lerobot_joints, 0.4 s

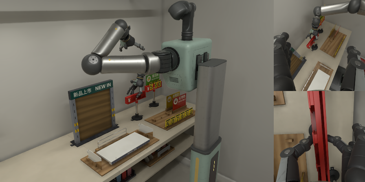R joints 69 36 -79 69 -69 -1 122, 627 -191 217, 7 32 -94, 100 -8 5, 22, tips 0 -19 143, 23 78 145, 0 20 146, -23 79 145. L joints 89 64 -40 140 -64 18 -153, 415 73 682, 37 -77 -52, -92 -40 -6, 126, tips 0 76 145, 23 -74 147, 0 -74 147, -23 -74 147. Torso joints 940. Base. Camera -582 1177 898, 62 -71 -33, -76 -65 -2
{"right_j1.pos": 69.2, "right_j2.pos": 36.1, "right_j3.pos": -78.9, "right_j4.pos": 69.2, "right_j5.pos": -69.3, "right_j6.pos": -0.9, "right_j7.pos": 122.5, "right_grip.pos": 17, "right_thumb_x.pos": 0.0, "right_thumb_y.pos": -19.4, "right_thumb_z.pos": 143.5, "right_index_x.pos": 23.0, "right_index_y.pos": 78.3, "right_index_z.pos": 145.1, "right_middle_x.pos": 0.0, "right_middle_y.pos": 20.4, "right_middle_z.pos": 146.0, "right_ring_x.pos": -23.0, "right_ring_y.pos": 79.1, "right_ring_z.pos": 144.9, "left_j1.pos": 88.7, "left_j2.pos": 63.5, "left_j3.pos": -39.6, "left_j4.pos": 140.0, "left_j5.pos": -63.6, "left_j6.pos": 17.6, "left_j7.pos": -153.3, "left_grip.pos": 100, "left_thumb_x.pos": 0.0, "left_thumb_y.pos": 75.8, "left_thumb_z.pos": 144.9, "left_index_x.pos": 23.0, "left_index_y.pos": -74.1, "left_index_z.pos": 146.5, "left_middle_x.pos": 0.0, "left_middle_y.pos": -74.1, "left_middle_z.pos": 146.5, "left_ring_x.pos": -23.0, "left_ring_y.pos": -74.1, "left_ring_z.pos": 146.5, "t1.pos": 940.3, "forward.pos": 0.0, "left.pos": 0.0, "turn_left.pos": 0.0}

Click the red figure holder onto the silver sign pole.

{"right_j1.pos": 70.3, "right_j2.pos": 36.9, "right_j3.pos": -80.3, "right_j4.pos": 70.8, "right_j5.pos": -69.4, "right_j6.pos": -0.2, "right_j7.pos": 124.0, "right_grip.pos": 6, "right_thumb_x.pos": 0.0, "right_thumb_y.pos": 5.6, "right_thumb_z.pos": 131.8, "right_index_x.pos": 23.0, "right_index_y.pos": 77.9, "right_index_z.pos": 145.3, "right_middle_x.pos": 0.0, "right_middle_y.pos": -19.8, "right_middle_z.pos": 123.5, "right_ring_x.pos": -23.0, "right_ring_y.pos": 79.0, "right_ring_z.pos": 144.9, "left_j1.pos": 89.0, "left_j2.pos": 63.5, "left_j3.pos": -39.4, "left_j4.pos": 140.1, "left_j5.pos": -63.7, "left_j6.pos": 17.8, "left_j7.pos": -152.9, "left_grip.pos": 100, "left_thumb_x.pos": 0.0, "left_thumb_y.pos": 75.8, "left_thumb_z.pos": 144.9, "left_index_x.pos": 23.0, "left_index_y.pos": -74.1, "left_index_z.pos": 146.5, "left_middle_x.pos": 0.0, "left_middle_y.pos": -74.1, "left_middle_z.pos": 146.5, "left_ring_x.pos": -23.0, "left_ring_y.pos": -74.1, "left_ring_z.pos": 146.5, "t1.pos": 939.5, "forward.pos": 0.0, "left.pos": 0.0, "turn_left.pos": 0.0}
